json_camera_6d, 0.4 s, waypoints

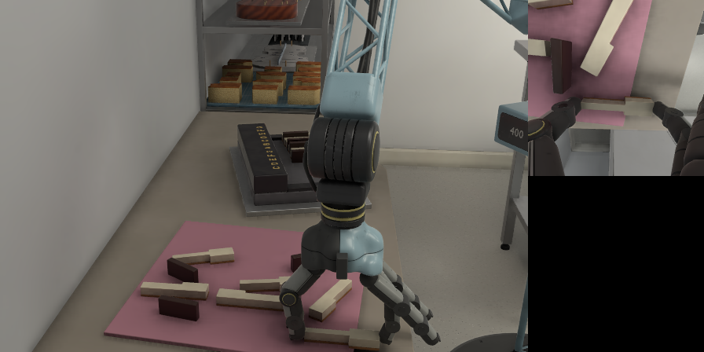R 112 222 960, 3 93 38, 99 2 -11, 105, tips 0 -63 177, 30 123 159, 0 65 179, -30 126 156. Base. Camera 610, 0 -92 -39
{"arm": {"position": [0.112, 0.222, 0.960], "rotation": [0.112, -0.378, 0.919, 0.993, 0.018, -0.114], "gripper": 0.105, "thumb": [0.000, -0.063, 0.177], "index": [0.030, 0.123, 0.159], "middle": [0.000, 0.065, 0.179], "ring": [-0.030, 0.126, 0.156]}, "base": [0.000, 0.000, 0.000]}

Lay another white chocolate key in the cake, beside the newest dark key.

{"arm": {"position": [0.112, 0.190, 0.950], "rotation": [0.138, -0.377, 0.916, 0.990, 0.027, -0.138], "gripper": 0.091, "thumb": [0.000, -0.056, 0.177], "index": [0.030, 0.125, 0.156], "middle": [0.000, 0.056, 0.179], "ring": [-0.030, 0.126, 0.155]}, "base": [0.000, 0.000, -0.001]}
